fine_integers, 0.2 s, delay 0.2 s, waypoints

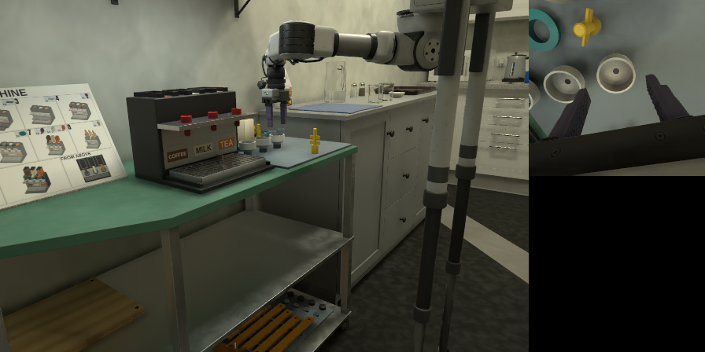R 714 39 903, -1 -1 -100, 1 -100 1, 70. Base. Camera -147 1172 1103, 61 -74 -27, -78 -63 -3
71415,3868,90308,31362,151,-98,6981,0,0,0

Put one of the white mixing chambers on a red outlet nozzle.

71487,3929,87307,31400,145,-176,6981,16,-37,-3
